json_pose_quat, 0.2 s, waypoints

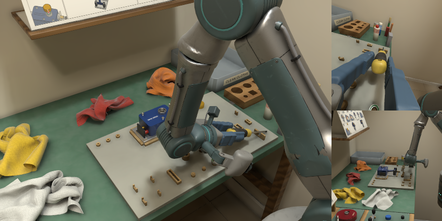R 376 -175 89, -14 -90 -41, -99 16 0, 32. Base. Camera 13 436 695, 59 -53 -60, -66 -75 0
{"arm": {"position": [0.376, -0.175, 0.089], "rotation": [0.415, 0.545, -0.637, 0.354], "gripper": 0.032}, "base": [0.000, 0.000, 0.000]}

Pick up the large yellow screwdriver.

{"arm": {"position": [0.376, -0.175, 0.088], "rotation": [0.414, 0.545, -0.637, 0.356], "gripper": 0.023}}
